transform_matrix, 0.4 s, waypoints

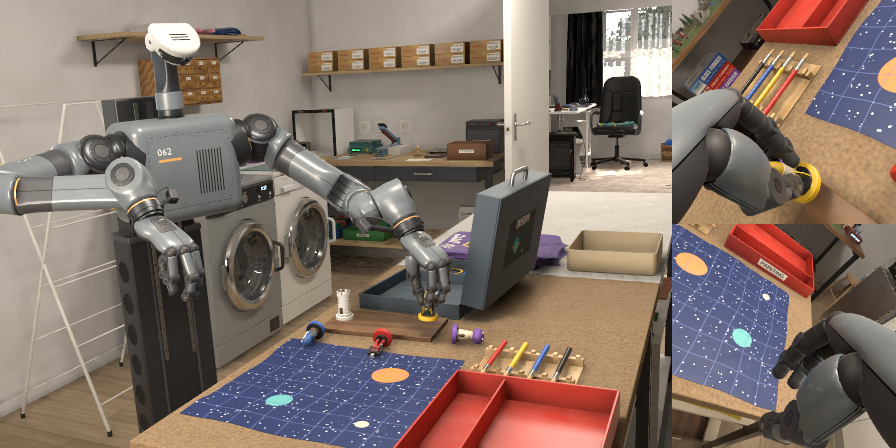R 563 -297 185, 1 -1 -100, 99 16 1, 34, tips 17 21 124, 26 72 125, 6 72 125, -13 40 67. L 717 161 90, 0 1 -100, -100 0 0, 8, tips 17 -33 124, 24 -57 125, 6 -59 125, -13 -41 62. Base. Camera 1761 -885 546, -77 61 -19, 63 78 -5
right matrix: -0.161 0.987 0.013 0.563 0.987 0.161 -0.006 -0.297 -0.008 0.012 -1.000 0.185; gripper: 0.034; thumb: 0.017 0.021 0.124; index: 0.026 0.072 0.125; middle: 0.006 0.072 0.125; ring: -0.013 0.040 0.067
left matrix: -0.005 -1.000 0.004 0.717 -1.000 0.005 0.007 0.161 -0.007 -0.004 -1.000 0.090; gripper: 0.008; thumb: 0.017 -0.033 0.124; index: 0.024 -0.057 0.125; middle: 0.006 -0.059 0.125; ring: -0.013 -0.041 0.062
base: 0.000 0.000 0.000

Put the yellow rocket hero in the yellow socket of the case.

right matrix: -0.161 0.987 0.013 0.562 0.987 0.162 -0.006 -0.297 -0.008 0.012 -1.000 0.185; index: 0.025 0.072 0.125
left matrix: 0.092 -0.996 0.000 0.677 -0.996 -0.092 0.005 0.215 -0.005 -0.001 -1.000 0.134; gripper: 0.000; thumb: 0.018 -0.044 0.121; index: 0.024 -0.051 0.123; middle: 0.006 -0.053 0.122; ring: -0.013 -0.042 0.057
